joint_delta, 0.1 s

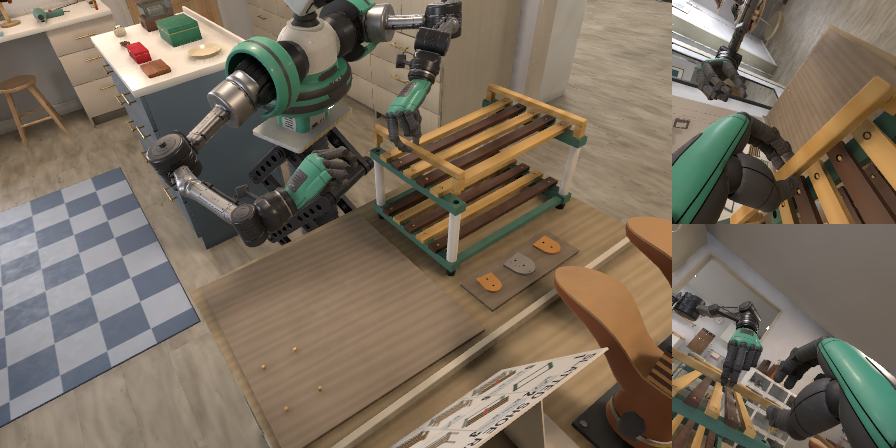R joints -23 74 33 88 -4 78 90, 419 -383 334, 33 83 -45, 17 42 89, 26, tips 15 26 125, 24 67 125, 6 67 125, -10 40 66, -21 39 59. L joints 102 9 -82 84 104 -59 -46, 455 -184 298, 31 -14 -94, 38 92 -1, 13, tips 15 -32 124, 23 -60 125, 6 -60 125, -10 -43 56, -22 -42 51. Torso joints 247. Base. Camera 879 -975 839, -49 58 -65, 81 57 -11

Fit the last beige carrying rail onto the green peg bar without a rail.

R495492508503494503502501t500500500i500500500m500500500r500500499l500500500 L501501497503497496502487t502480493i499511496m500509496r500500500l500500500 B500500500
